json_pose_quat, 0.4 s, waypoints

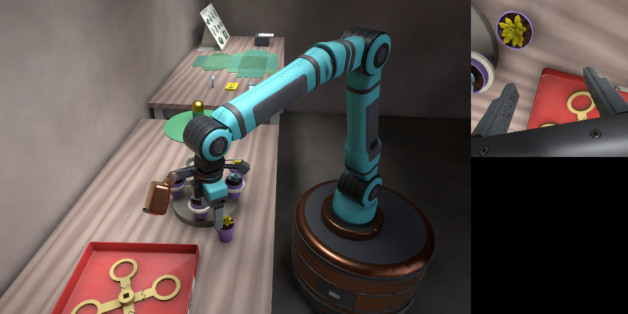R 710 299 161, 1 0 -100, -22 97 0, 77. Base. Camera 779 913 747, -18 -81 -56, -97 22 -1
{"arm": {"position": [0.710, 0.299, 0.161], "rotation": [0.005, -0.113, 0.994, -0.002], "gripper": 0.077}, "base": [0.000, 0.000, 0.000]}

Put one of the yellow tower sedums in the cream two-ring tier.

{"arm": {"position": [0.710, 0.298, 0.154], "rotation": [0.148, 0.082, 0.986, -0.014]}}
